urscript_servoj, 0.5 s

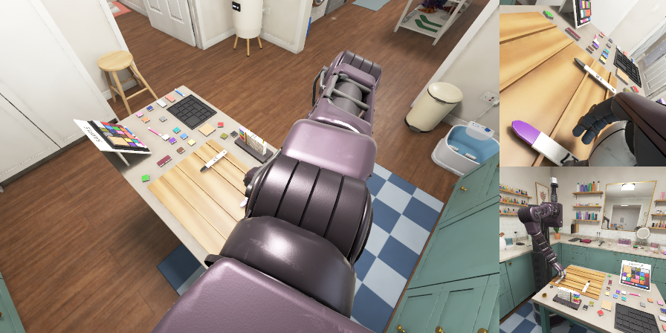R joints -4 85 -75 110 -40 -43 142, 228 -399 34, 4 4 -100, 94 -34 3, 26, tips 12 20 105, 20 58 105, 5 59 105, -9 34 55, -18 33 50. Torso joints 817. Base. Head -64 56. Camera 81 -67 706, 24 -50 -83, -90 -44 0
servoj([-0.0630, 1.4813, -1.3086, 1.9201, -0.6995, -0.7510, 2.4857])
rq_move(172)
set_thumb([0.012, 0.020, 0.105])
set_index([0.020, 0.058, 0.105])
set_middle([0.005, 0.059, 0.105])
set_ring([-0.009, 0.034, 0.055])
set_little([-0.018, 0.033, 0.050])
set_torso([0.817])
set_base([0.000, 0.000, 0.0000])
set_head([-1.1206, 0.9760])

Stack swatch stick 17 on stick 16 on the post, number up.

servoj([-0.0722, 1.4664, -1.3139, 1.9044, -0.7583, -0.7324, 2.4855])
rq_move(171)
set_little([-0.018, 0.033, 0.049])
set_base([0.000, 0.000, -0.0003])
set_head([-1.1189, 0.9757])
